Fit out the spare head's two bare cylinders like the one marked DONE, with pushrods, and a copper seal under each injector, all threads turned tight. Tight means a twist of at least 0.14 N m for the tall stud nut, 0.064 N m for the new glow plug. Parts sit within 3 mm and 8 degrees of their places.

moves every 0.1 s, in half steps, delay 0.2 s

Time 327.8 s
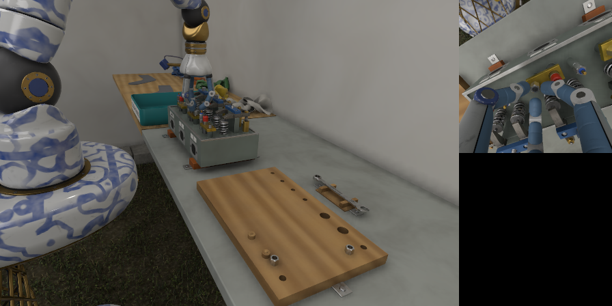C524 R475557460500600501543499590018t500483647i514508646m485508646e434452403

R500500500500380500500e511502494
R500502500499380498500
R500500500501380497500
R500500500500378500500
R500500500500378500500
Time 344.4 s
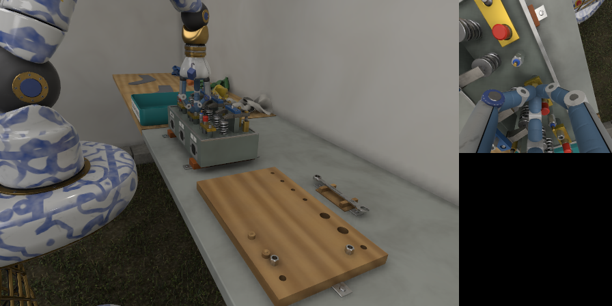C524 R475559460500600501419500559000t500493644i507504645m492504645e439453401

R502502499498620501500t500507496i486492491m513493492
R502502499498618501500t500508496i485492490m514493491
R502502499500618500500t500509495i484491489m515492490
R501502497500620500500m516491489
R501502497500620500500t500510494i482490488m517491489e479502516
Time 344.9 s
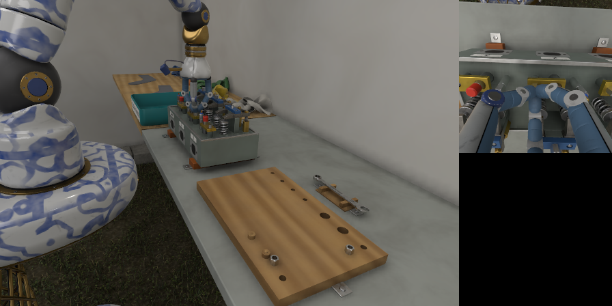C524 R475559461500600500515500599000t500493644i507504645m492504645e435453404

R499502498500620500500t500511494i481489487m518490488
R499502498500618500500t500512493i480489486m519490487
R499504498499618503500t500513492i480489484m520489485
R499504498499620503500i479488484m521489485
R498504501500612500500t500514491i478488483m522489484
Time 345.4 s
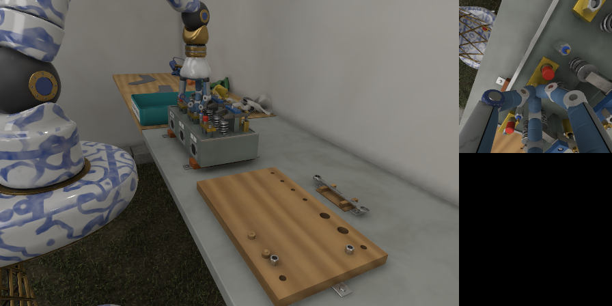C524 R475559461500600501594500533000t500493644i507504645m493503645e430453408

R498502501500570500500t500515491i477487482m523488483
R498502501500526500500t500516490i476487481m523488482
Rt500517489i475486480m524487481
Ri474486479m525487480
R498502501500504500500t500518488i474485478m526486479
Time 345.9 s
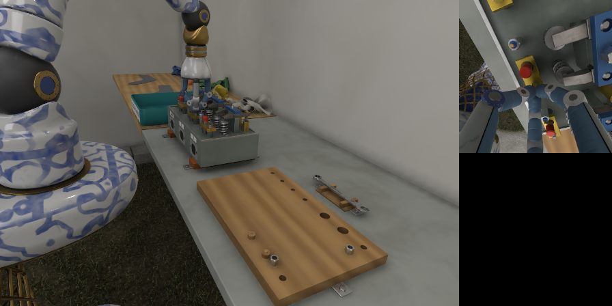C524 R475559460500600501591501459000t500493644i507503645m493503645e427453410

R498502501500528500500t500519487i473485476m527486477
R498502501498552501500
R498502501499564503500t500520486i472484475m528485476
R498502501501562502500
R498502501500540500500
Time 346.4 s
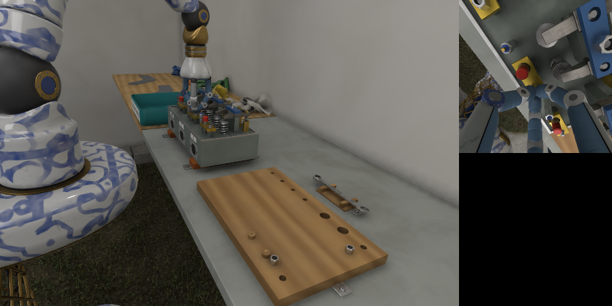C524 R475559460500600501582500442000t500493644i507504645m493503645e426454411

R499502503500516500500
hold
hold
R500500500
hold
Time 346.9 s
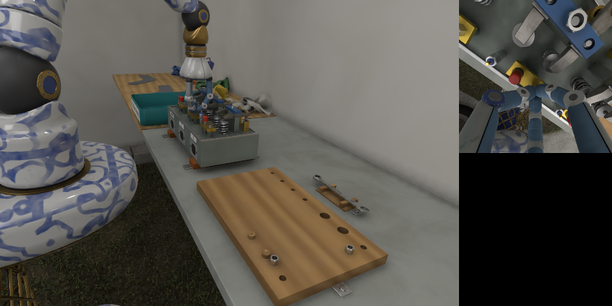C524 R475559460500600501561501421000t500493644i507503645m493504645e425454412

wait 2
R499502503500500500500t500518488i473485477m526485478
Rt500509494i484492487m516492488
Rt500495500i500501498m499501498
R499496503t500488502i509506501m491506501
R501472502t500488503i511507502m489507502
R503446494m490506503
R517432473500492500500i504503501m496502501
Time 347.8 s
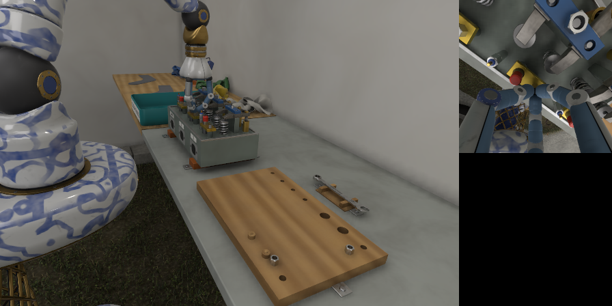C524 R475558461500600501561501421010t500486645i510506645m489506644e425454412

R534438448500482500500
R550468427500472500500
R559500415500466500500
R562520411498464501500
R561528410498464501500
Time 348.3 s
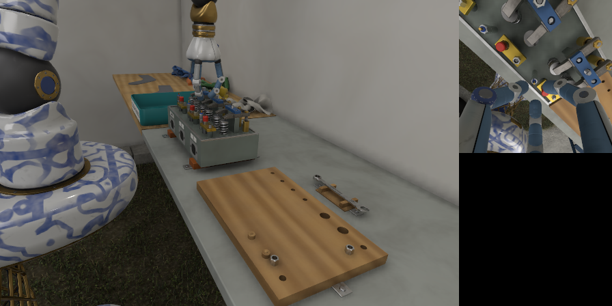C524 R483546449500600501572501431024t500481647i517510647m483510646e425449401

R561530410500464500500
R562528411501464497500
R562528411499464498500
R562528411499464498500
R562528411499464498500
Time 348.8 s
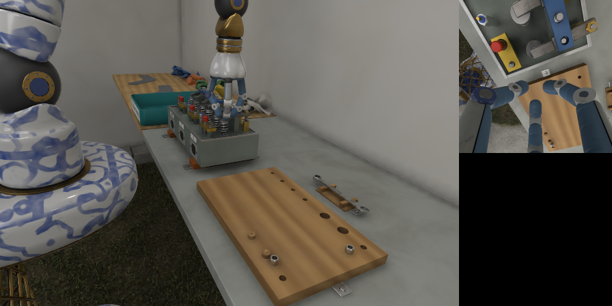C524 R499553425500600501591501458024t500481647i517510647m483510646e434449397

R560526412499464498500
R560528412499464498500
R561528410499464498500
R562528411499464498500
R560528412500464500500e561528482
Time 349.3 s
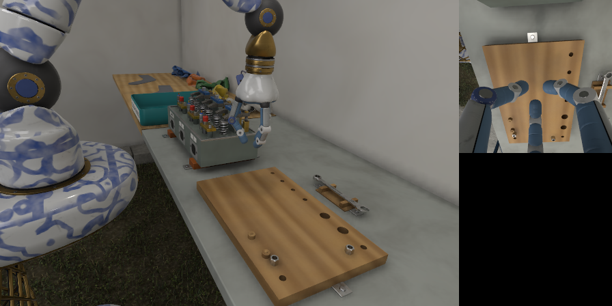C524 R516561401500600501599500490024t500481647i517510647m483510646e447453394

R560528412500464500500
R562528411499464498500
R562528411499464498500
R562528411499464498500
R561528410499464498500
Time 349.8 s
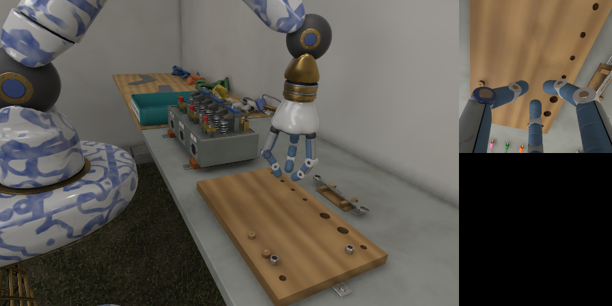C524 R532568378499600501597501522024t500481647i517510647m483510646e463461387

R560528412501464497500
R559530415501464497500
R559532418499466498500
R544532437499474498500
R529530460499484498500
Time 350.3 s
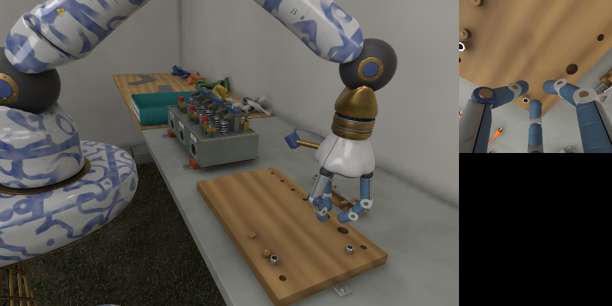C524 R549576354499600501585500553024t500481647i517510647m483510646e478473374

R513518482499492498500
hold
hold
hold
hold
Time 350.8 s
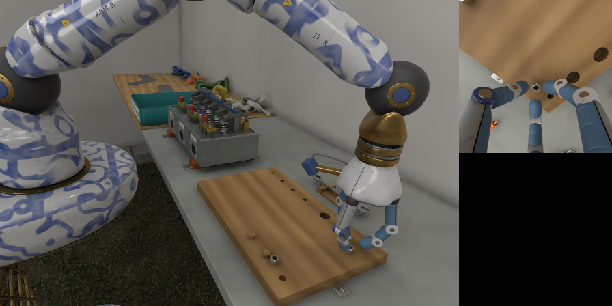C524 R554581347499600501579500562024t500481647i517510647m483510646e485482367

hold
R503508501499500498500
R503516501
R503520501
R500516500
R500512500
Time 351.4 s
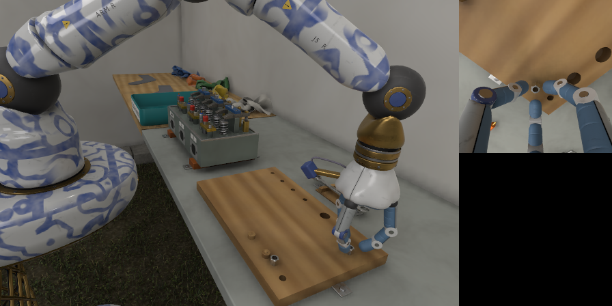C524 R554583347500600500579500562024t500481647i517510647m483510646e485482367

R500506500
R500502500
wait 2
R500500500t500503500i498498500m502499500
Rt500505500i496497500m504498500
Rt500505500i496497500
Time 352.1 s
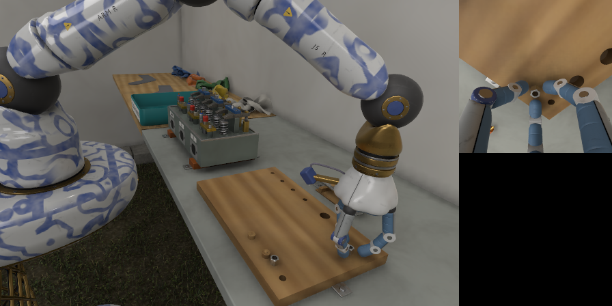C524 R554586347500600500579500562023t500481647i517510647m483510646e486484367

Rt500505500i495497500m504498500
Rt500505500i495497500m504498500
Rt500505500i495497500m504498500
Rt500502499i497499499m502499499
Rt500504497i493496496m506496496
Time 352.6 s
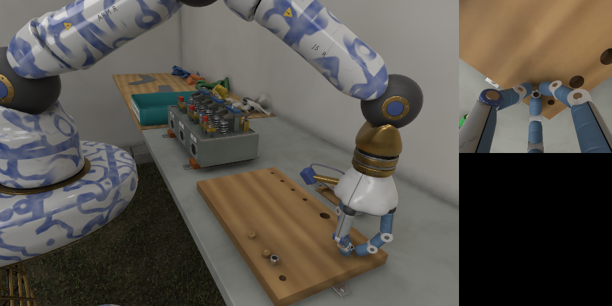C524 R554586347500600500579500562011t500488647i512507647m487508647e486484367

Rt500508495i489493492m511494493
Rt500509495i488493492m513493493
Rm512494494
Ri490494494m512495494
hold
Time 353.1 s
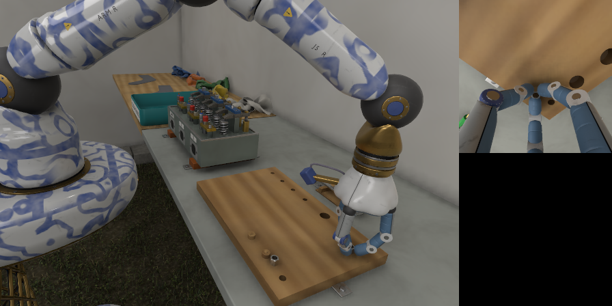C524 R554586347500600500579500562008t500489646i510506646m488506646e486484367

Ri490493494
hold
R499496503500498500500
R494476510500492500500
R487454523500482500500
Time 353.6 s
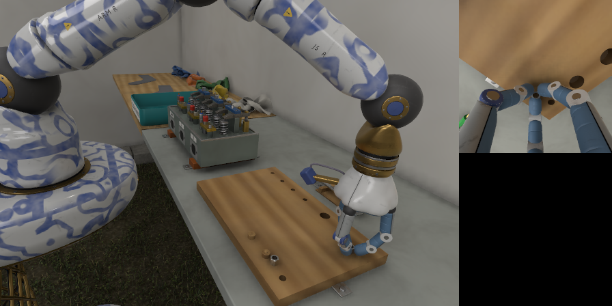C524 R554586347500600500579500562008t500489646i510506646m488506646e486484367

R474446550500460500500
R464450573500438500500
R456458588500426500500e454444533
R453464592500424500500
R453466592498424501500
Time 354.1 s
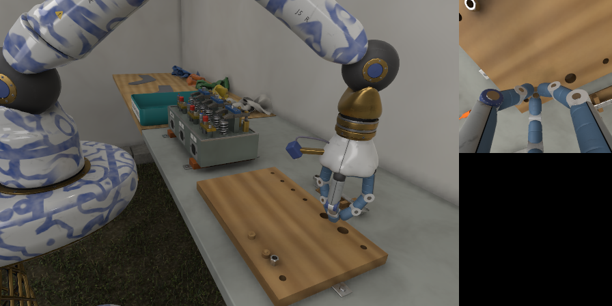C524 R548574359501600500553499585008t500489646i510506646m488506646e479474370

R453466592499424503500
R453466592501424502500
R453466592501424502500
R455466591500426500500
R454466594500426500500
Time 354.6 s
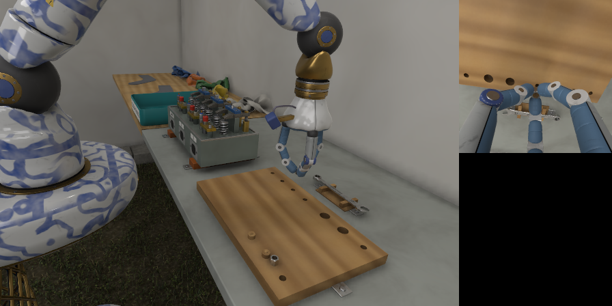C524 R536565384501600500485500599008t500489646i510506646m488506646e467462377

R453466592501426502500
R453466592501424502500
R455466591500424500500
R453466592500424500500
R455466591500426500500
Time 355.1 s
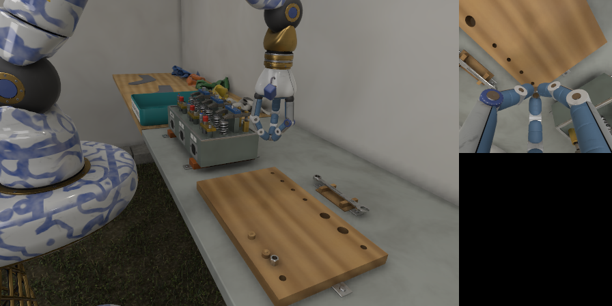C524 R524556408501600500425501566008t500489646i510506646m488506646e457455381

R455466591501426502500
R453466592501424502500
R453466592500424500500
R455472591500426500500
R456484588500432500500
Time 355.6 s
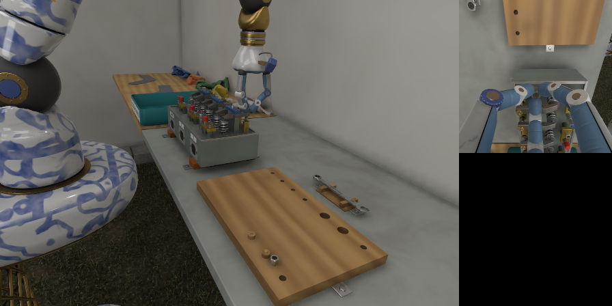C524 R511547432501600500400501503008t500489646i510506646m488506646e452453385

R467504567500452500500
R481518541501474502500
R491516518501490502500
hold
hold
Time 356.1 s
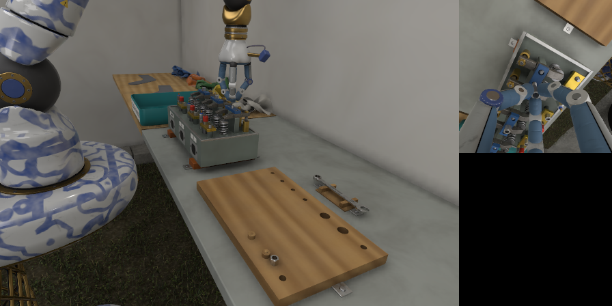C524 R502547450501600500409501459008t500489646i510506646m488506646e453455391

R500500500502500499500
hold
hold
R504504498499500503500
R507510496497500504500m513495493
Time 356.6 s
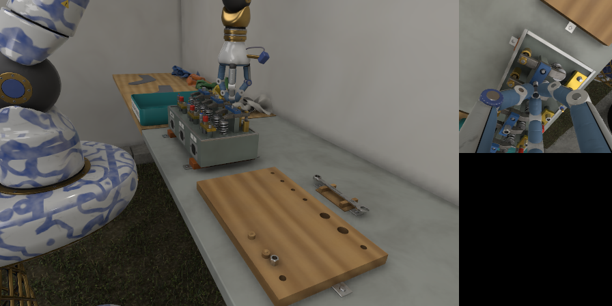C524 R502547450501600501409501459008t500489646i510506646m488506646e453455391

R506512499
R502508499
R497506499
R497504499500502500500
R500502500500516500500
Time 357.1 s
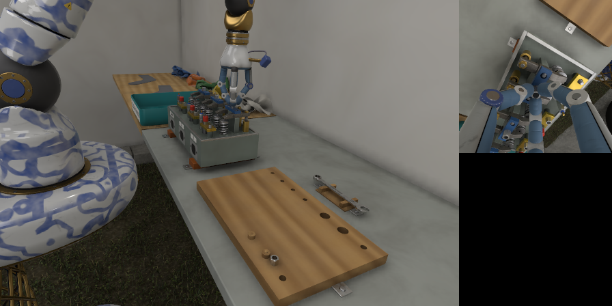C524 R503549450499600500409499459008t500489646i510506646m489507646e455457392

R500500500500536500500
R500500500500568500500e485496515
R500500500499596498500
R500498500499610498500
R500498500500612500500t499508496i488495493m511493493
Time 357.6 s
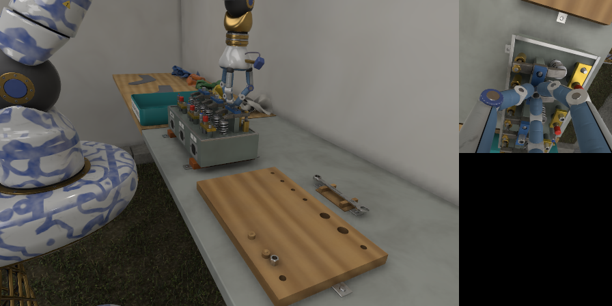C524 R503550450499600500400499494008t500489646i511505646m489508646e454456393

R500500500498610501500
R500500500498612501500
R500498500499612498500
R500498500499612498500m510493494
R500500500500612500500
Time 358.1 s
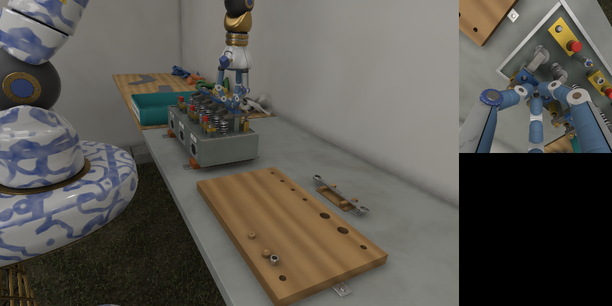C524 R503550450499600500442500582008t500489646i511505646m490507645e450456397

R503500501500612500500
R503498501500612500500i487496493
R503498501498612501500
R502500499497612499500
R502500499499610498500
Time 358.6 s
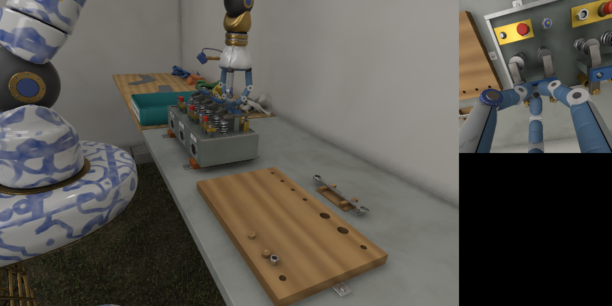C524 R502550450499600500540500592008t500489646i512505646m490507645e446455401

R504498498499612498500i487497494m509493495
R504498498500612500500
R504498498500612500500
R504500498499612498500e483506520
R504500498497612499500
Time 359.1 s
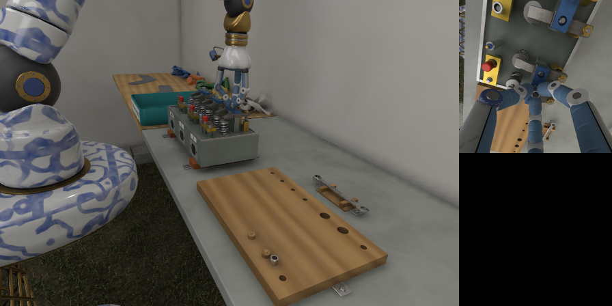C524 R502550450499600500599501515008t500488646i511505646m489506646e443456405

R504498498497612499500
R503500496499612498500
R503500496499612498500
R503498496500612500500i490496495m511495494
R503498496500612500500
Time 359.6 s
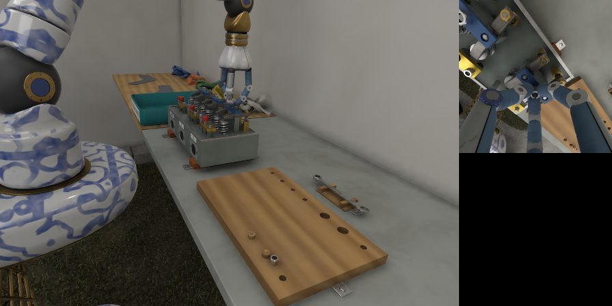C524 R502550450500600500564500423008t500488646i510506646m488505646e439457409

R501500497497612499500
R501500497497604499500
R501498497500566500500m512496493
R501498497500524500500
hold
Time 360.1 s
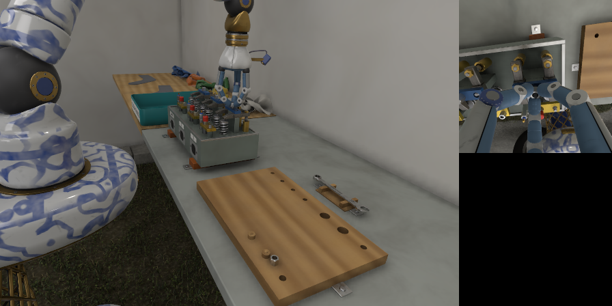C524 R503550450500600500473500404008t500488646i510506646m488505646e436459414

hold
Rt500505498i495497498m506497497
R499498498500492500500t500499500i499500500m500499500
R499494498500470500500i501500500m499500500
R499492498500444500500t500498500i501501500m499501500
R500494500500416500500t500498499i502501499m498502499
